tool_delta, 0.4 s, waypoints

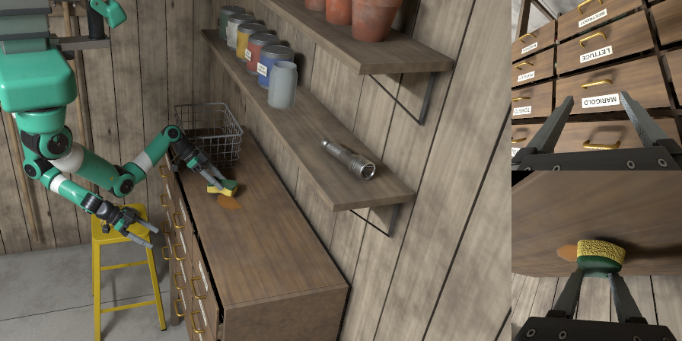R -54 918 1414, 74 66 -13, 18 0 98, 39. L -297 1145 1371, 84 54 -3, 4 0 100, 80. Base. Camera 1242, 4 52 85, 100 -7 0

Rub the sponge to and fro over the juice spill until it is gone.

R514497513500499502496 B500500500
